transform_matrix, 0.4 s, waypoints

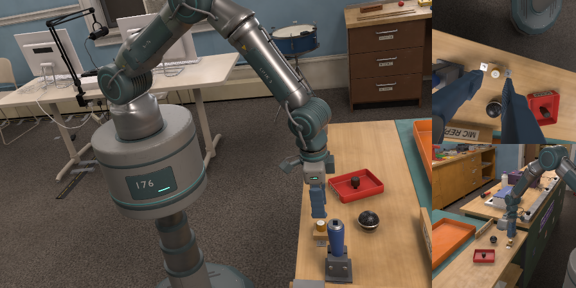R 427 442 94, -6 4 -100, -92 38 7, 41. Camera 1228 185 751, -88 3 -47, 14 97 -19
matrix: -0.379 -0.924 -0.055 0.427 -0.925 0.377 0.042 0.442 -0.018 0.067 -0.998 0.094; gripper: 0.041

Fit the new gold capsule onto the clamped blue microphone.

matrix: -0.380 -0.922 -0.070 0.429 -0.925 0.379 0.028 0.440 0.001 0.075 -0.997 0.049
